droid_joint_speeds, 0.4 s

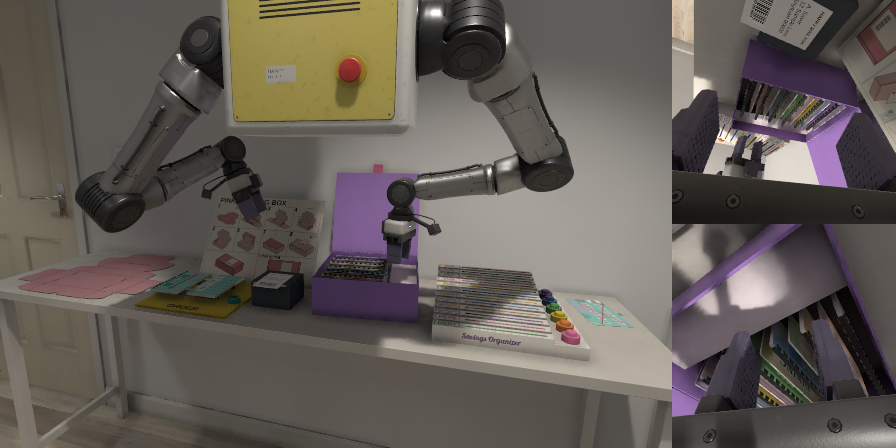R joints 50 34 -96 114 45 -77 14, 343 -99 961, 4 3 -100, -95 31 -3, 43. L joints -17 38 5 135 59 -97 -47, 290 291 1073, 9 -38 -92, 97 24 0, 94. Torso joints 647. Base. Camera -679 -203 1253, 95 26 -20, 26 -96 0

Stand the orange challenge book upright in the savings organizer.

[0.08, -0.63, -0.11, -0.37, 0.18, -0.13, -0.48, 0.54, 0.00, 0.00, 0.00, 0.00, 0.00, 0.00, 0.00, 0.00, 0.001, 0.000, 0.000, 0.000]
